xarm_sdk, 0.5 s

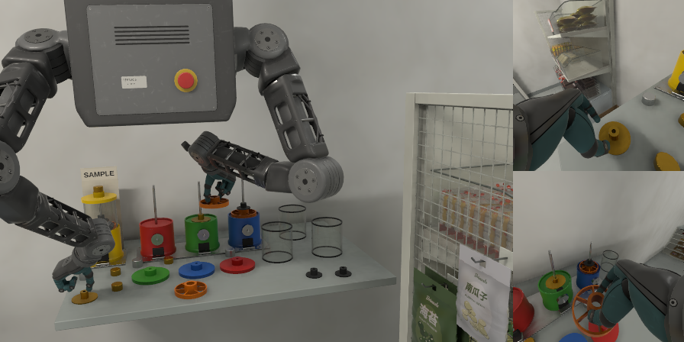R 317 -120 234, 32 26 -91, 63 -78 0, 18, tips 15 23 124, 15 68 125, 7 44 63, -10 42 56. L 150 264 47, 40 -7 -91, -17 -98 0, 23, tips 16 -20 124, 15 -73 125, 7 -44 74, -10 -40 66. Base. Camera -1067 -79 572, 97 -12 -19, -13 -99 -3
right.set_servo_cartesian([317.0, -120.3, 233.7, -179.8, -24.4, 39.0])
right.set_gripper_position(161)
right.move_thumb(15.5, 22.8, 123.9)
right.move_index(15.1, 67.6, 125.0)
right.move_middle(6.7, 44.3, 63.0)
right.move_ring(-9.8, 42.2, 56.3)
left.set_servo_cartesian([150.0, 264.2, 46.5, 179.9, -24.0, -9.9])
left.set_gripper_position(208)
left.move_thumb(15.5, -19.9, 123.8)
left.move_index(15.3, -73.0, 125.2)
left.move_middle(6.6, -43.8, 74.3)
left.move_ring(-9.7, -40.4, 66.0)
base.move(0.0, 0.0, 0.0)

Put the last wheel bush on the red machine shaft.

right.set_servo_cartesian([438.7, -92.3, 292.9, -179.3, -24.5, 35.8])
right.set_gripper_position(24)
right.move_thumb(17.3, 42.4, 118.9)
right.move_index(17.9, 48.7, 119.1)
right.move_middle(6.7, 44.3, 62.9)
right.move_ring(-9.8, 42.2, 56.2)
left.set_servo_cartesian([150.2, 264.2, 46.7, 179.9, -24.0, -9.9])
left.move_thumb(15.6, -19.8, 123.8)
left.move_index(15.3, -72.8, 125.1)
left.move_middle(6.6, -43.9, 73.7)
left.move_ring(-9.7, -40.4, 66.1)
base.move(-0.2, 0.0, 0.0)
